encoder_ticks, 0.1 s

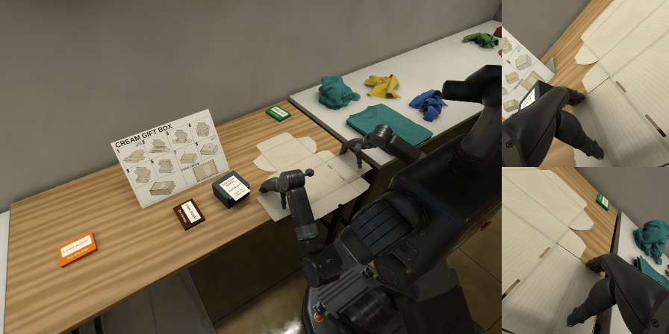R joints 14 29 -18 115 17 -84 28, 444 -233 18, -6 0 -100, 100 -2 -6, 96, tips 15 -12 123, 21 106 124, 4 105 125, -13 107 122, -28 104 102. L joints 13 9 -12 113 0 -89 11, 451 194 17, -6 8 -100, -100 1 6, 96, tips 15 12 123, 21 -106 124, 4 -106 126, -13 -107 122, -28 -104 102. Torso joints 295. Base. Camera -121 620 943, 61 -34 -72, -52 -85 -4
2205,2373,1841,3352,2244,1093,2364,96,15,-12,123,21,106,124,4,105,125,-13,107,122,-28,104,102,2193,2146,1915,3334,2051,1031,2174,96,15,12,123,21,-106,124,4,-106,126,-13,-107,122,-28,-104,102,295,0,0,2048

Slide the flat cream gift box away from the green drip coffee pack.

2207,2373,1840,3349,2247,1087,2363,96,15,-12,123,21,106,124,4,103,126,-13,107,122,-28,104,102,2194,2147,1915,3331,2053,1028,2172,96,15,12,123,21,-106,124,4,-104,126,-13,-107,122,-28,-104,102,295,0,0,2048
